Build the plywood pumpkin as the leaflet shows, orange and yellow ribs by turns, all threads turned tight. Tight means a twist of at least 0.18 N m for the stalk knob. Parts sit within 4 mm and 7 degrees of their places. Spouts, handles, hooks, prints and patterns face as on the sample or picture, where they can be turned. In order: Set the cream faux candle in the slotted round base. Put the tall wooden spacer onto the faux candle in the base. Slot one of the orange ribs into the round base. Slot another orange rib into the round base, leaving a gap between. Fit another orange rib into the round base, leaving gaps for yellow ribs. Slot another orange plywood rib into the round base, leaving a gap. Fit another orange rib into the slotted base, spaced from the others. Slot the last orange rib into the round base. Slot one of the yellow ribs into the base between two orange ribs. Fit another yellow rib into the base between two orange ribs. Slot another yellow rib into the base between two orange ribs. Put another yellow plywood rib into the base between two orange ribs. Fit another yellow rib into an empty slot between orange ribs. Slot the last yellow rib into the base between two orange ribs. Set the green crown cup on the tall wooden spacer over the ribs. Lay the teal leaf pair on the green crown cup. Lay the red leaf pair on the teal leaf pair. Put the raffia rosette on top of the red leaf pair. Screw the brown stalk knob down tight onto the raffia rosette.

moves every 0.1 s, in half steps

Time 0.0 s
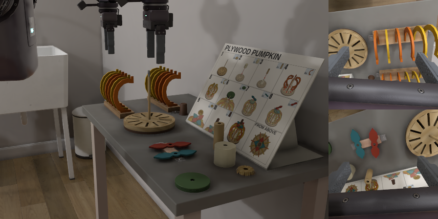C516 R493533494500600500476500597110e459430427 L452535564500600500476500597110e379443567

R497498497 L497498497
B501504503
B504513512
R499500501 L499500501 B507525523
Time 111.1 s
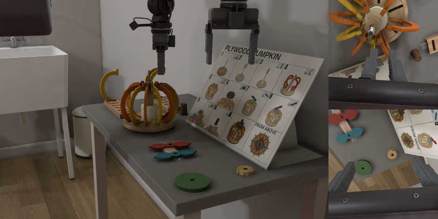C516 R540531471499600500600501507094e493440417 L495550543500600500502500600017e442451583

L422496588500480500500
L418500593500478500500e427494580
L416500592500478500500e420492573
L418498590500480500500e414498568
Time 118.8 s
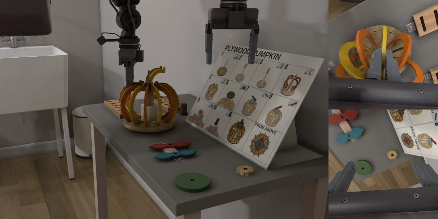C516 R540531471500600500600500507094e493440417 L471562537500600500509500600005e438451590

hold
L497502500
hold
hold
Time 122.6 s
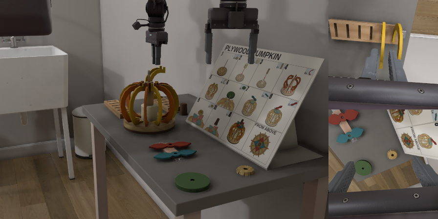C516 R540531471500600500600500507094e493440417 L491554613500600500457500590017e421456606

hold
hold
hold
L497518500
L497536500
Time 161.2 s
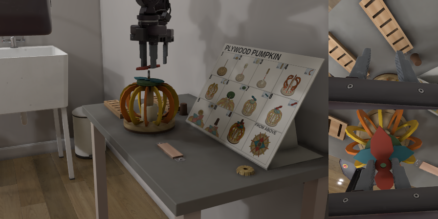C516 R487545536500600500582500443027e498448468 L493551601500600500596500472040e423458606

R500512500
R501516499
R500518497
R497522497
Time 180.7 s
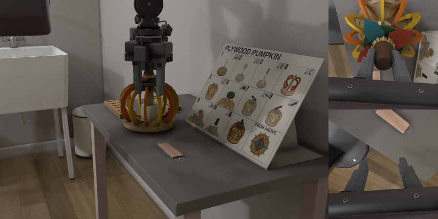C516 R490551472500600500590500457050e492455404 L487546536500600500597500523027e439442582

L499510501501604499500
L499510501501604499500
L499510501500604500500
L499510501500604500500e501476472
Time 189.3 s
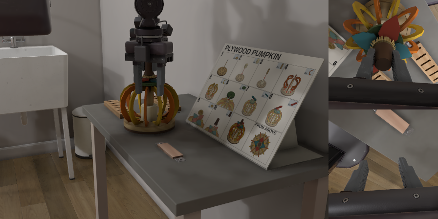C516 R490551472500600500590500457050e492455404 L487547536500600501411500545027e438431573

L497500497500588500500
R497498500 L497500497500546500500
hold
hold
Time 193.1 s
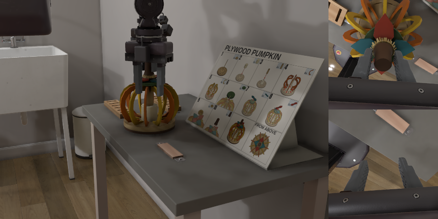C516 R490551472500600500590500457050e492455404 L487547536500600500585500447035e440452587

L497498500500396500500e501496496
L499498501500396500500e502494494
L497498500500396500500e503500497
L497498500500398500500e503502497
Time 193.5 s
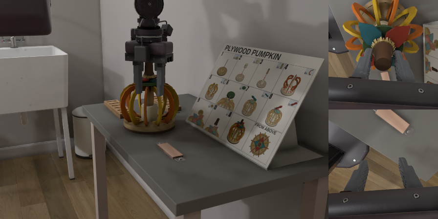C516 R490551472500600500590500457050e492455404 L487547536500600500597500523035e440451587

L496500502500396500500e501502499
L499498501500396500500
L497498500500396500500e501500499
L496500502500398500500
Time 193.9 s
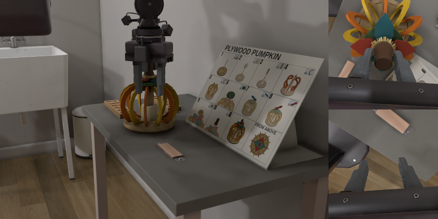C516 R490551472500600500590500457050e492455404 L487547536500600500560500580035e440451587

L497500500501398499500e501498499
L497500500500420500479e501492496
L497498500500462500500
hold
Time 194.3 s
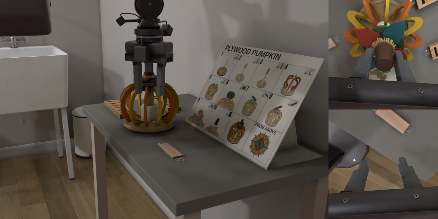C516 R490551472500600500590500457050e492455404 L487547536500600500509500600035e440451586

hold
L497498503499500499500
L497498500
L496500499500524500500
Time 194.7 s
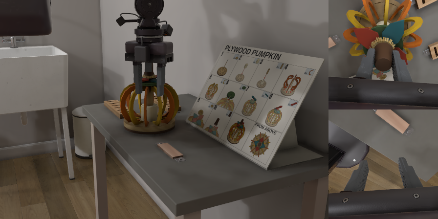C516 R490551472500600500590500457050e492455404 L487547536500600500511500599027e440451587

L496504499500566500500
L497506500500594500500e502480486
L497506500500602500500
L497508500500604500500
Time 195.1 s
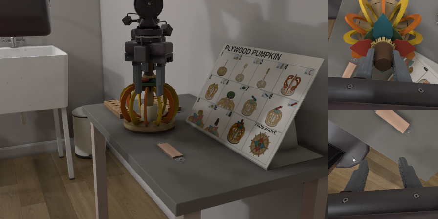C516 R490551472500600500590500457050e492455404 L487547536500600500571500570027e440447585

L497508500500606500500e503476481
L497508500500604500500e503472479
L497508500500604500500e502476480
L497508500500606500500e500476479
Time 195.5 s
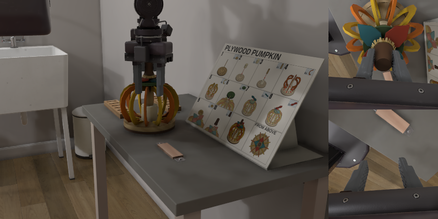C516 R490551472500600500590500457050e492455404 L487547536500600500600500509027e440440581

L497508500501606499500
L499508501501604499500
L499508501500604500500
L499508501500604500500e501476472
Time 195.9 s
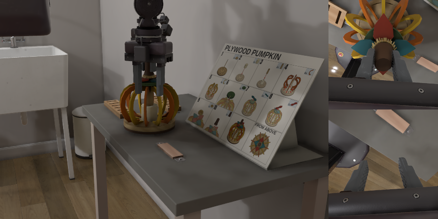C516 R490551472500600500590500457050e492455404 L487547536500600500570500429027e439435576

L499508501500604500500e502486480
L500508500500606500500e504498490
L500508500500606500500e505504497
L500508500500604500500e504510504
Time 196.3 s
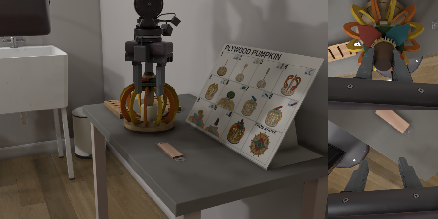C516 R490551472500600500590500457050e492455404 L487547536500600500499500400027e439432574

L500508500500604500500e504508501
L499508499499606499500e504508501
L499508499499606499500e503506503
L499508499500604500500e504504496
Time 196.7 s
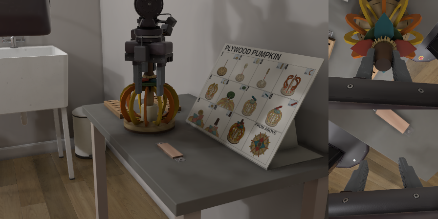C516 R490551472500600500590500457050e492455404 L487547536500600500428500430027e439432574

L499508499500604500500e504506498
L499508499500606500500e505504497
L499508499500606500500e506506500
L499506499499604501500e504506498
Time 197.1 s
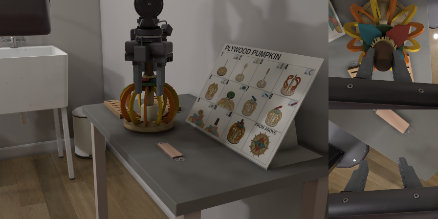C516 R490551472500600500590500457050e492455404 L487547536500600501400500502027e439432574

L499504499499604501500e503504497
L497502497500604500500
L497500497500606500500
L497498497500582500500
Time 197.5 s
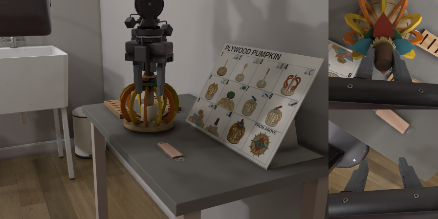C516 R490551472500600500590500457050e492455404 L487547536500600501424500565027e438429571

L497498497500540500500
hold
L497500500
hold
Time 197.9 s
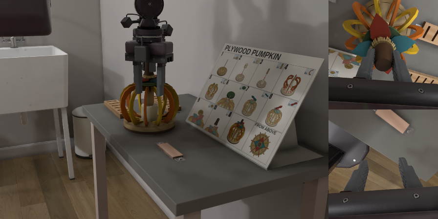C516 R490551472500600500590500457050e492455404 L487547536500600501437500577027e438428569

hold
L497500500499498499510
L497500500499498499508
hold
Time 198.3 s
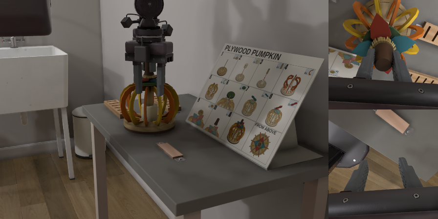C516 R490551472500600500590500457050e492455404 L487547536500600500436500577027e438428570

hold
L497498500500500500500
L497498500
L499498501500498500500
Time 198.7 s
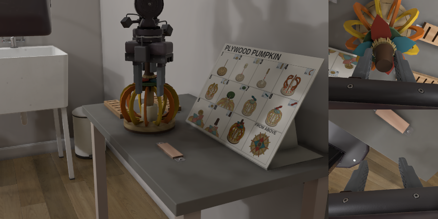C516 R490551472500600500590500457050e492455404 L487547536500600500436500577035e438428569

L499500501500468500500
L497500500500428500500
L496498502500404500500
L496498502500396500500
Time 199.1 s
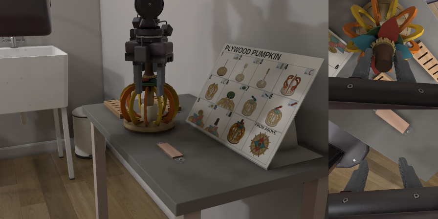C516 R490551472500600500590500457050e492455404 L487547536500600500409500541035e439432573

L499500501499396499500
L497500500499398499500
L497498500500398500500
L497498500500396500500
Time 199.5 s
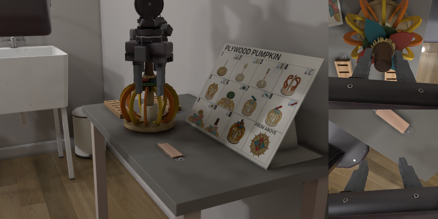C516 R490551472500600500590500457050e492455404 L487547536500600500411500455035e439438579

L496500502500396500500e505524512
L496500502500396500500
L499498501501398499500
L497500500500398500500
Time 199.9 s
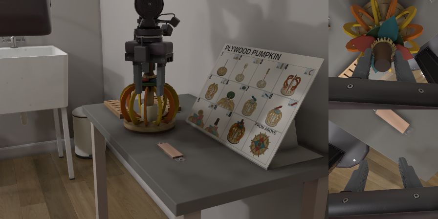C516 R490551472500600500590500457050e492455404 L487547536500600500468500405035e440444583

L497500500500396500500
L496498502500396500500
L496498502500398500500
L497500500500398500500e503522505
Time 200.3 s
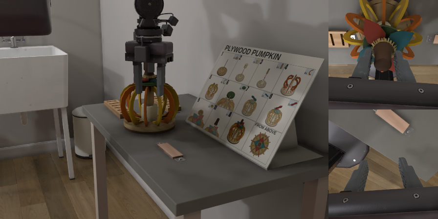C516 R490551472500600500590500457050e492455404 L487547536500600500545500410035e440450586

L497500500500396500500e503508500
L497498500500396500500e503502497
L497498500500396500500e503502497
L497498500500396500500e503502497
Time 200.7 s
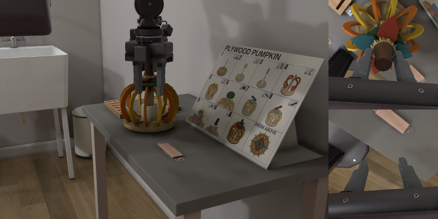C516 R490551472500600500590500457050e492455404 L487547536500600500595500469035e440452587

L499498501500398500500e501508501
L499500501500398500500e501500499
L496500502500396500500e501500499
L496498502501396499500e501494496
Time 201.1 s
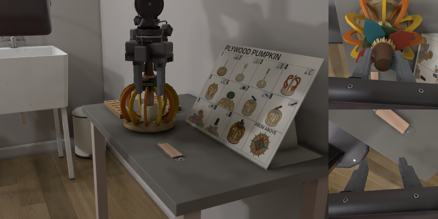C516 R490551472500600500590500457050e492455404 L487547536500600500589500545035e440452587

L497498500500396500500e501502499
L497498500500396500500e503502497
L497500500500396500500e501502499
L497500500500398500479
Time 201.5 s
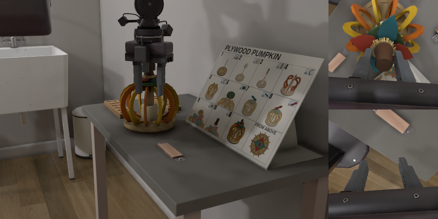C516 R490551472500600500590500457050e492455404 L487548536500600500532500595035e440451586

L497498500500428500500
L497498503500470500500
hold
L496500499499500499500
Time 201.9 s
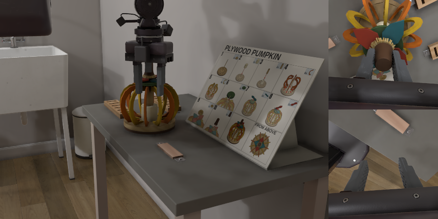C516 R490551472500600500590500457050e492455404 L487547536500600500509500600027e440454587

hold
L497500500500502500500
L497502500500532500500e502492494
L496506499500574500500
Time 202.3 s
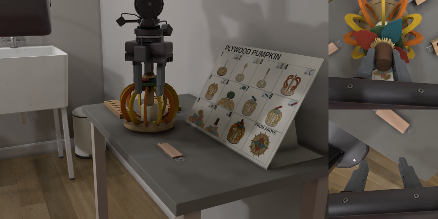C516 R490551472500600500590500457050e492455404 L487547536500600500518500598027e440453587

L497508500500598500500e502480489
L497508500500604500500e503476484
L497508500500606500500e502478486
L497508500500606500500e502476483
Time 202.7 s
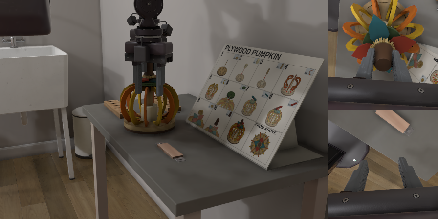C516 R490551472500600500590500457050e492455404 L487547536500600500586500551027e440447585

L497508500500606500500
L497508500500604500500
L497508500500604500500
L497508500500606500500e501474477
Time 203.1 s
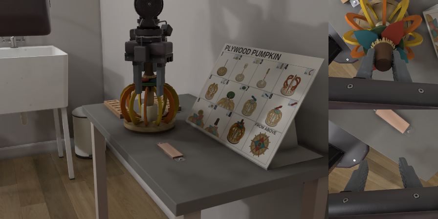C516 R490551472500600500590500457050e492455404 L487548536500600500597500475027e440442582

L497508500500606500500e503472473
L497508500501606499500e501476474
L497508500501606499500e501478474
L497508500500606500500e503478473
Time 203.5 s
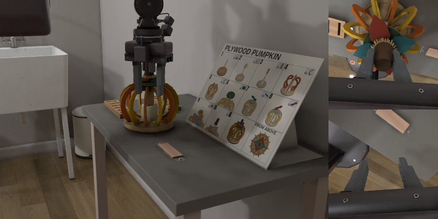C516 R490551472500600500590500457050e492455404 L487548536500600500559500419027e439435576

L497508500500606500500e503490481
L499508499500606500500e504498490
L499508499500604500500e505506497
L499508499500604500500e505504497
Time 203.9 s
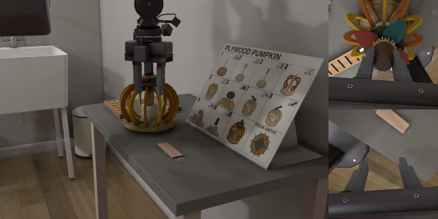C516 R490551472500600500590500457050e492455404 L487548536500600500475500403027e439432574

L499508499500606500500e505506497
L499508499500606500500e504508498
L499508499500606500500e504504496
L499508499500606500500e504506498
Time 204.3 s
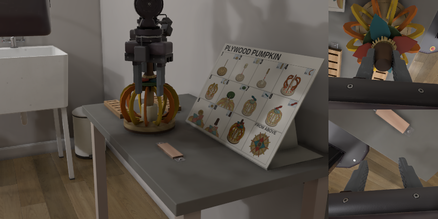C516 R490551472500600500590500457050e492455404 L487548536500600501414500450027e439432573

L499508499500606500500e506510502
L499508499499606501500e506506500
L499506499499606501500e504506501
L497504497500606500500
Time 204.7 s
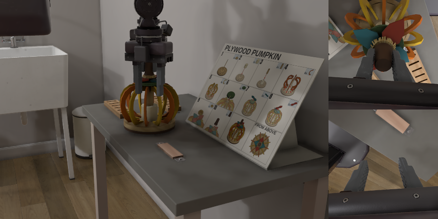C516 R490551472500600500590500457050e492455404 L487548536500600501403500526027e439432574

L497502497500606500500
L497500497500604500500
L497500497500574500500
L497500497500532500500
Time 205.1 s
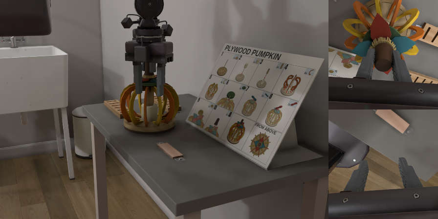C516 R490551472500600500590500457050e492455404 L487548536500600501436500577027e438428569

hold
L497500500
hold
hold
L496500499499500501510
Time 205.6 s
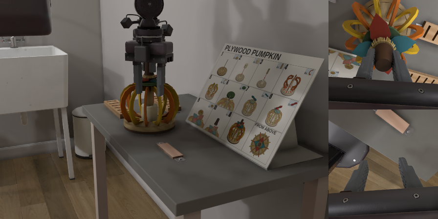C516 R490551472500600500590500457050e492455404 L487548536500600501437500578027e438428569

L496500499499500501508
hold
hold
hold
hold
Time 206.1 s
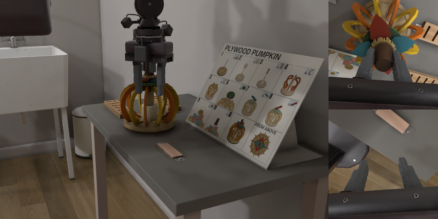C516 R490551472500600500590500457050e492455404 L487548536500600500437500578034e438428569

hold
L499498501
L499498501499494499500
L499498501500460497500
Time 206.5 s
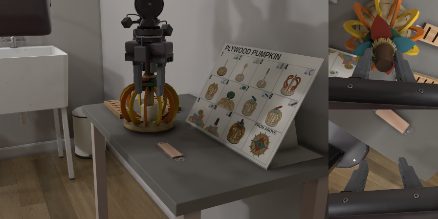C516 R490551472500600500590500457050e492455404 L487548536500600500436500577035e438428569

L496500502501422499500
L496500502500402500500
L499500501500396500500
L499498501500396500500
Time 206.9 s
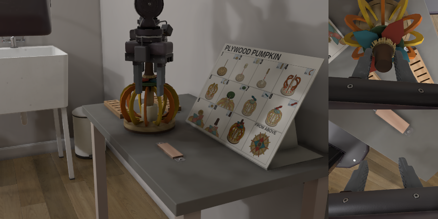C516 R490551472500600500590500457050e492455404 L487548536500600500400500510035e439433575

L497498500500396500500
L497498500499396499500
L497500500499398499500
L496500502500398500500
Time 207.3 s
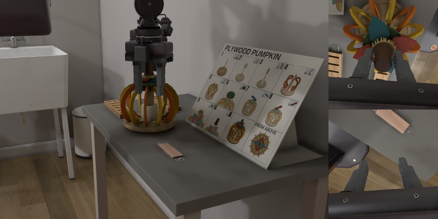C516 R490551472500600500590500457050e492455404 L487548536500600500422500437035e439440581

L496500502500396500500e505526512
L497498500500396500500
L497498500500398500500
L497500500500396500500
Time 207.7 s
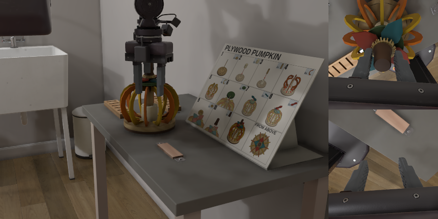C516 R490551472500600500590500457050e492455404 L487548536500600500490500401035e440446584

L499500501500396500500
L497498503500398500500e502522507
L496498502500398500500
L496498499500396500500e503516503
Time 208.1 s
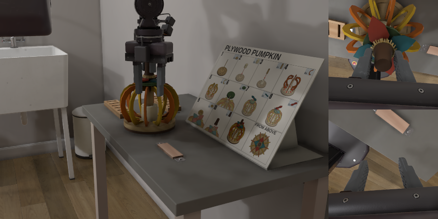C516 R490551472500600500590500457050e492455404 L487548536500600500555500417035e440451587

L497500500500396500500e503502497
L497500500501396499500e504496493
L497498500500396500500e503500497
L497498500500396500500e501506501
